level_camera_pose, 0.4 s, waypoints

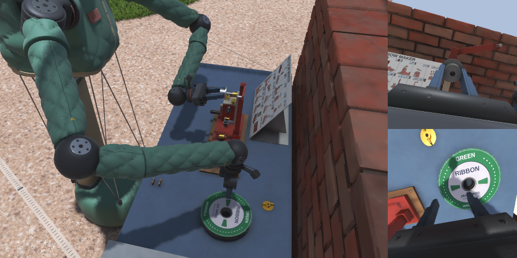R 140 1001 700, 0 100 0, -22 0 -98, 66. L 121 832 1077, 94 -26 -21, -22 0 -98, 36. Base. Camera 1131, 0 70 72, 100 0 0
R535750425500600500478500402066 L530708519594474479478500402036 B500500500

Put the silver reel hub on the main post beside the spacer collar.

L531708519594474479478500402026
